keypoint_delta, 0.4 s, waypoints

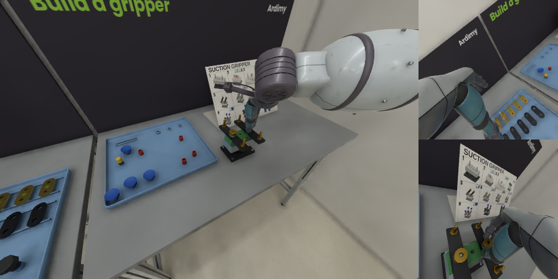R 156 316 437, -1 100 4, 34 -4 94, 18, tips 21 40 153, 33 79 154, 9 77 154. L -618 84 112, 0 100 0, 26 0 -97, 119, tips 21 14 152, 30 -130 154, 6 -130 154. Base. Head -15 42. Camera 441, 0 67 75, 100 0 0

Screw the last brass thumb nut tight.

R494499506501500521517501469t502516495i499493498m499492496 L500500500500500500500500501 B500500500 E501500
